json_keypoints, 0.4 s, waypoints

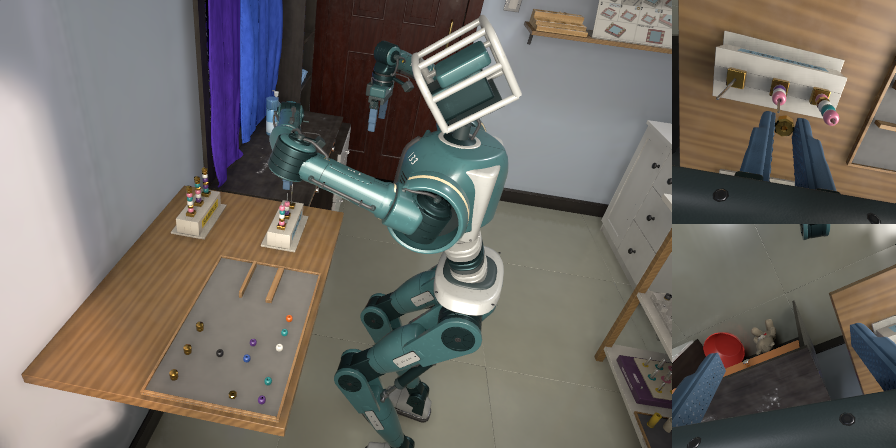R 302 -292 300, 0 0 -100, 0 100 0, 110. L 467 10 178, -1 1 -100, -19 98 1, 17. Base. Camera -13 1121 883, 23 -79 -57, -94 -34 10
{"right": {"points": [302.7, -291.9, 419.6, 302.2, -356.5, 299.3, 302.3, -226.5, 299.8]}, "left": {"points": [468.4, 9.2, 298.2, 463.5, 28.3, 178.4, 470.4, -8.1, 178.1]}, "base": [0.0, 0.0, 0.000]}

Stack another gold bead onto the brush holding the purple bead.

{"right": {"points": [302.6, -291.8, 419.7, 302.1, -356.3, 299.5, 302.1, -226.3, 299.9]}, "left": {"points": [470.1, 4.7, 297.4, 466.1, 21.1, 177.5, 472.2, -10.7, 177.3]}}
